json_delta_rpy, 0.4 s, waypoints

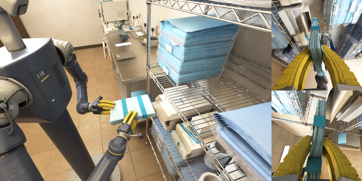R 448 71 905, 37 93 3, 8 0 -100, 29. L 310 154 891, 99 -11 7, -7 -1 100, 21. Camera 488 -506 1547, -3 79 -61, 100 1 -4

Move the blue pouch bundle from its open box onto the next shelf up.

{"right": {"position": {"x": 2.5, "y": -47.0, "z": 125.4}, "rotation": {"roll": 2.5, "pitch": -12.4, "yaw": -4.3}, "grip": 0.02}, "left": {"position": {"x": 16.6, "y": -35.7, "z": 98.1}, "rotation": {"roll": 2.9, "pitch": -12.5, "yaw": -5.2}, "grip": 0.02}}
